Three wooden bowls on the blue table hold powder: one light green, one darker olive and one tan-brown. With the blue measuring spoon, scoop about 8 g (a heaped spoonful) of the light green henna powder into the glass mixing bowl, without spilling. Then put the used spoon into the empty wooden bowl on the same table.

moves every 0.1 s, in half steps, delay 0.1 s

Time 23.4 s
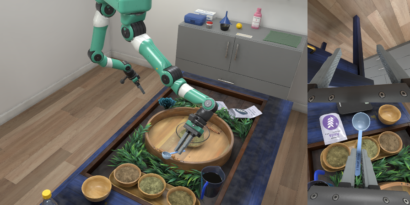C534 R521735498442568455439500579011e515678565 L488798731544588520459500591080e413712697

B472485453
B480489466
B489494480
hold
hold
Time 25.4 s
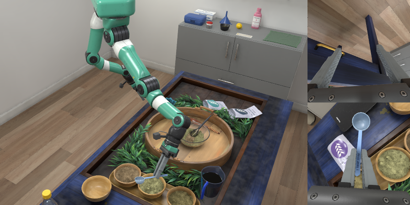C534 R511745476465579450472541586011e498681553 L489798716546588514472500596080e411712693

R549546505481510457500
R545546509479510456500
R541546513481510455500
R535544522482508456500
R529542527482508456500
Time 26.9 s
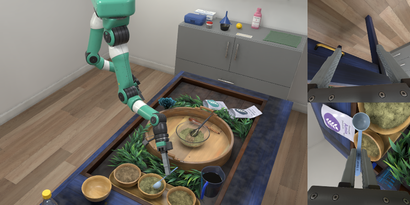C534 R524760496522565427537564568011e472712588 L489798716546588514472500596080e411712693

hold
R500500500
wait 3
R499510501499500499500
R500522503
R499538504
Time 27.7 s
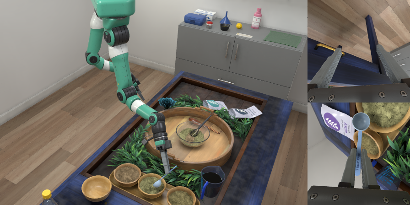C534 R524760497523564427538563568011e471713588 L489798716546588514472500596080e411712693

R499548504499500499500
R497550503
R497546503
R496542504501500501500
R496538504504500504500
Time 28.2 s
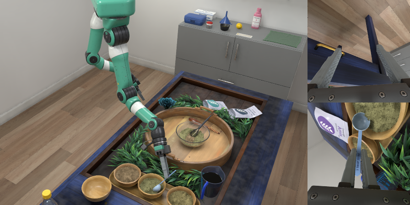C534 R524769497523564426538564567011e472712588 L489798716546588514472500596080e411712693

R491530511508500509500
R487522515511500509500
R484514521513500510500
R481512524515500513500
R483512522520500517500
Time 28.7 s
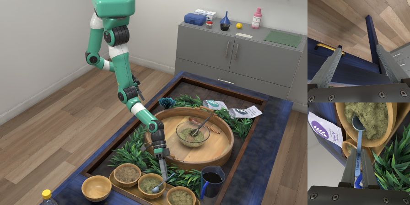C534 R522774500519568430535562570011e472712588 L489798716546588514472500596080e411712693

R486512520525498523500
R494510514529496530500
R498506510532494536500
R506502506531490540500
R510498504528486540500
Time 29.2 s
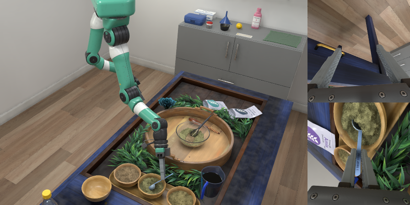C534 R520776503506582443522555581011e479709581 L489798716546588514472500596080e411712693

R510496504525482540500
R507496507522480540500
R504496510519476540500
R504498513518472538500
R503498514517468537500
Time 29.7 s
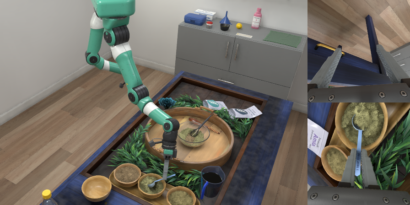C534 R521775504488589457496543590011e490701572 L489798716546588514472500596080e411712693

R500498517517466534500
R498496518517466531500
R494496520517464531500
R491496520515462530500
R490496521515460527500
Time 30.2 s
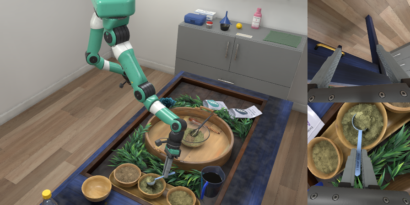C534 R521775508477590463465528589011e495697569 L489798716546588514472500596080e411712693

R488496523515458524500
R484496524515456521500
R481496524513454519500
R481494524514454517500
R480492522515458519500
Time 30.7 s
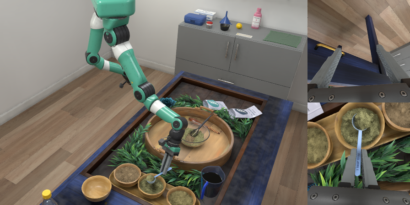C534 R518774512474589464436512576011e492701574 L489798716546588514472500596080e411712693

R480490520518462521500
R483488517525474526500
R487486513531484529500
R493486507532496527500
R496486504527502521500
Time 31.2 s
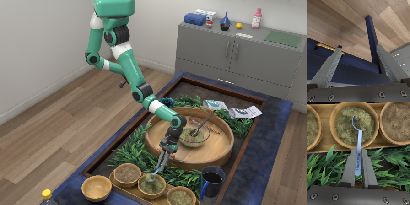C534 R515772516466590472421489561011e495697570 L489798716546588514472500596080e411712693

R496490504518502513500
hold
hold
hold
hold
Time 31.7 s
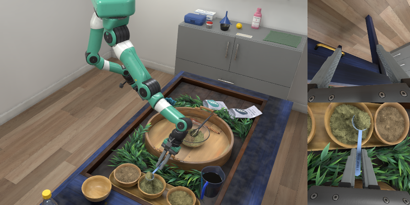C534 R514770516459589482423477560011e500690565 L489798716546588514472500596080e411712693

hold
hold
R508488517499492501500
R515476538499482501500
R526462567499470499500
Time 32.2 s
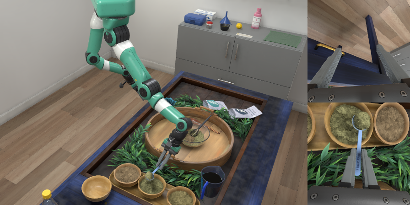C534 R515770517459589481422477558011e499694568 L489798716546588514472500596080e411712693

R532454589499460499500
R536456602500452497500
R536466608500448497500
R536478605500448497500
R536488602500448497500
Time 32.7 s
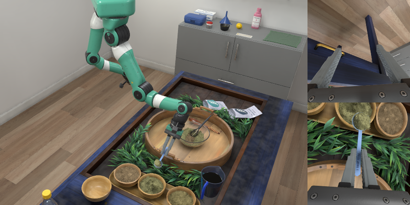C534 R521762535468590469408479533011e489707587 L489798716546588514472500596080e411712693

R536494599500448497500
R536498597501448496500
R536500594501448496500
R536500591501448496500
R536500588501448496500
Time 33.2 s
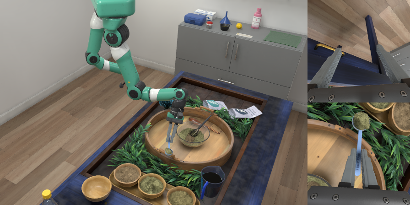C534 R529760555484590460402481498011e482711597 L489798716546588514472500596080e411712693

R537500587503448494500
R539502585503448494500
R540502584504448493500
R540500581503448494500
R540500578503448494500
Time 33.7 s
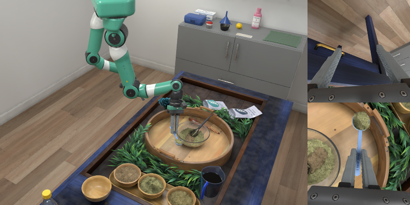C534 R536761573503591458409485462011e476713603 L489798716546588514472500596080e411712693

R537500573503448500500
R533500565501450507500
R529498555496456518500
R525498546491462528500
R521498536487468535500
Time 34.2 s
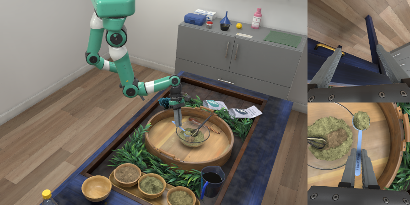C534 R543760586513591461428481433011e478713606 L489798716546588514472500596080e411712693

R515498527484470538500
R511496520484468538500
R507496516483468537500
R504496507481466535500
R501498501478466532500
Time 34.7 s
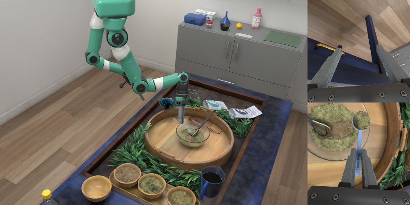C534 R546760591499588452452457423011e490708610 L489798716546588514472500596080e411712693

R500498494477466531500
R496498490476466529500
R496498487474466528500
R496500487471466528500
R497500486470466527500
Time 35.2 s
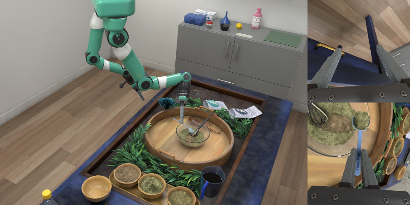C534 R546760590494577437483437424011e493706614 L489798716546588514472500596080e411712693

R497500486469466525500
R499500487469466522500
R499500487469466522500
R500502489467466521500
R500502489466466519500
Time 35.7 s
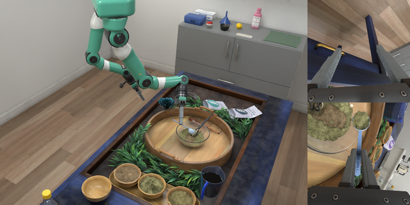C534 R545760587499561421511421440011e492706617 L489798716546588514472500596080e411712693

R500504489464466518500
R500502489464466515500
R500500489463466514500
R502500490463466511500
R500498492462466509500
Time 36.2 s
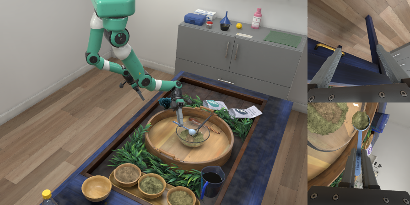C534 R545760585514540409533412466011e490707619 L489798716546588514472500596080e411712693

R501496493460466508500
R500492492462466507500
R500488492460466505500
R500478492462466504500
R500466492460466502500
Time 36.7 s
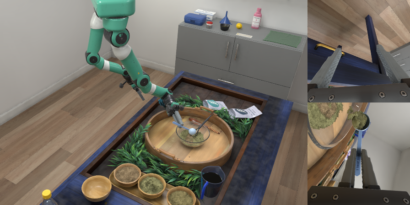C534 R545759583535515407541409501011e486708620 L489798716546588514472500596080e411712693

R500456492460466500500
R500452492459466495500
R500448492459466492500
R500446492460466491500
R500442492460466491500
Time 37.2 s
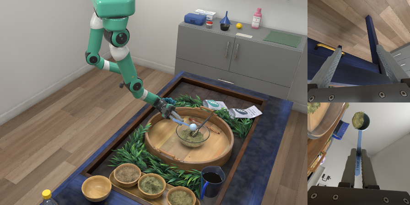C534 R546750581556490418536413535011e475713612 L489798716546588514472500596080e411712693

R500438492462464490500
R499436490462464487500
R499434490463466485500
R499442493466470485500
R499452496472476488500
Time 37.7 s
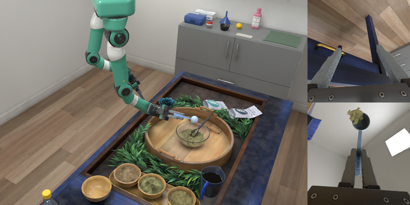C534 R546737579571466439517424563011e462715604 L489798716546588514472500596080e411712693

R499468499482484493500
hold
hold
hold
hold
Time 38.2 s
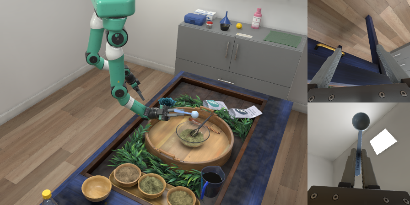C534 R546732579575457449508430571011e460715603 L489798716546588514472500596080e411712693

hold
hold
R499492482504506496500
R495482460509514492500
R489468432516524485500
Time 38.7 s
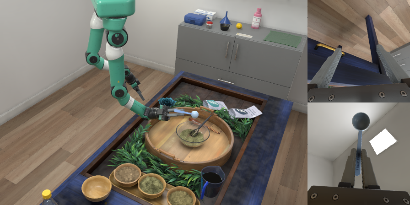C534 R546732578574456448508430571011e460715603 L489798716546588514472500596080e411712693

R483460414521532479500
R473458404523536475500
R467458401524536473500
R459460401524536473500
R456462401526536472500
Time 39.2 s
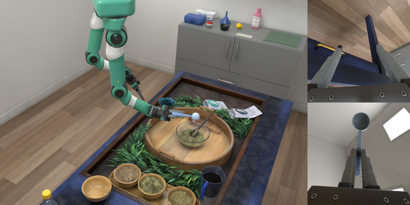C534 R541724560553456428511419557011e461715603 L489798716546588514472500596080e411712693

R450464403524536471500
R447468406524536471500
R442470409524534471500
R437474413524534468500
R433478417524534468500
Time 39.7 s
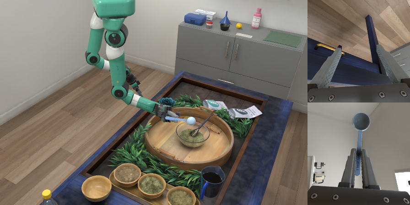C534 R531717540525462411505409540011e462715603 L489798716546588514472500596080e411712693

R430482420523534466500
R427486423523532466500
R426490427523532466500
R424494431523530466500
R423498436522532465500
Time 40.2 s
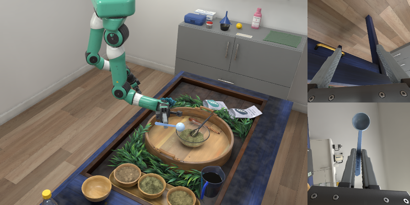C534 R517714524496475403490404525011e464715602 L489798716546588514472500596080e411712693

R420502438522530465500
R419506443522532465500
R419510445522530465500
R420514450522530465500
R421520454520530463500
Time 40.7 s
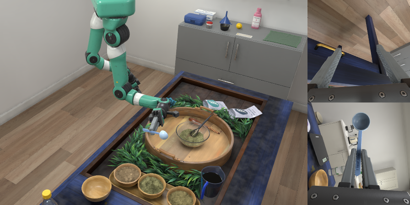C534 R500715512471495404471405514011e466715599 L489798716546588514472500596080e411712693

R421524457520532463500
R421530460520532463500
R423534464522530465500
R424538468523530466500
R425542472524530465500
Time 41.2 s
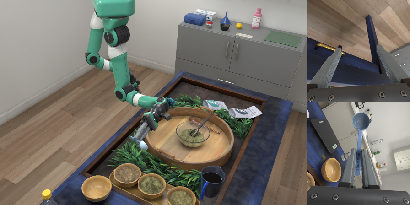C534 R484720503453518414450414509011e469714595 L489798716546588514472500596080e411712693

R428546475524530465500
R430550479524530465500
R432552482524530468500
R434554487526530466500
R438556491527530468500
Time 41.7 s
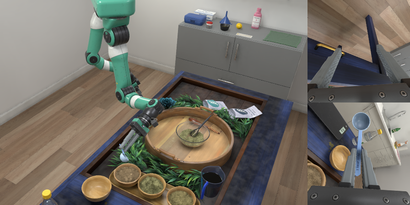C534 R470730498444544430433426508011e470713588 L489798716546588514472500596080e411712693

R439556495527530468500
R443558499527528468500
R446556502527528468500
R449554505529526466500
R452550508529526466500
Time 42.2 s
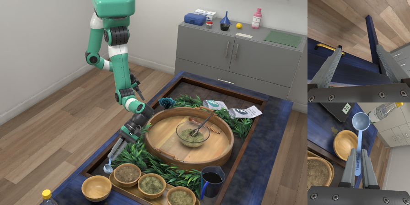C534 R458742497444568453419442511011e469711579 L489798716546588514472500596080e411712693

R455548511529526466500
R459544515529526466500
R466534514523522469500
R474524511519518473500
R483514508
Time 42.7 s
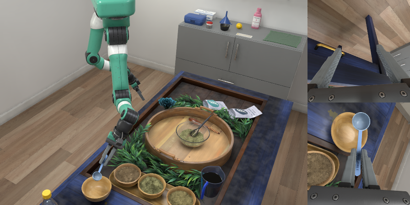C534 R449751500456587476410459516011e465708571 L489798716546588514472500596080e411712693

hold
hold
hold
hold
R500510494507502499500
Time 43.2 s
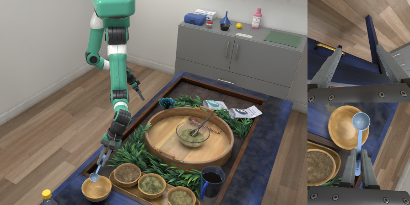C534 R447752500460590481409463518011e464707570 L489798716546588514472500596080e411712693

R500524489516504496500
R499544479523506495500
R499560476526508492500
R497570483518506493500
R500570492
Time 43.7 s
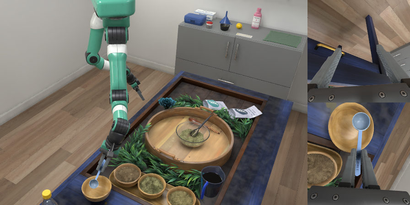C534 R447761497463593495408464516011e464701559 L489798716546588513472500596080e411712693

R500564500
R501556501
R500542500
R501528499
hold
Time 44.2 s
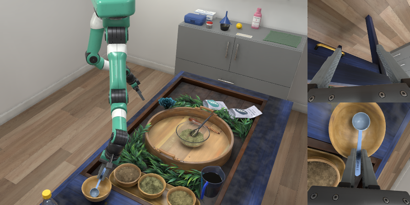C534 R447771497464593496408465516011e464699557 L489798716546588514472500596080e411712693

R500506500
hold
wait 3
R500500500500500500513
hold
hold
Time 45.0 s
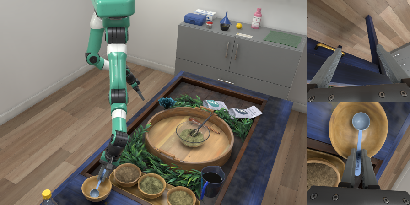C534 R447772497464593496408465516011e464699556 L489798716546588514472500596080e411712693

hold
hold
hold
R503494500
R510484499
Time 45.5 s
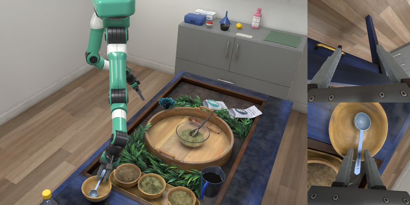C534 R447772497464593496408465516024e464699556 L489798716546588514472500596080e411712693

R514468500
R517452503
R515434510494500500540
R511418520484500501540
R505410528473500504540
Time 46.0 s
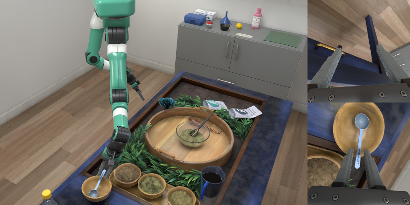C534 R450764497464593494408465517028e465702561 L489798716546588514472500596080e411712693

R498412533465500504540
R493418532460502505531
R490424532458502505500
R488432531460502505500
R488444528466500502500
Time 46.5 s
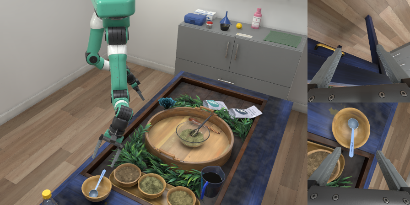C534 R450746503462588471409469526080e464711578 L489798716546588514472500596080e411712693

R490460518475500503500
R493478510
hold
hold
hold
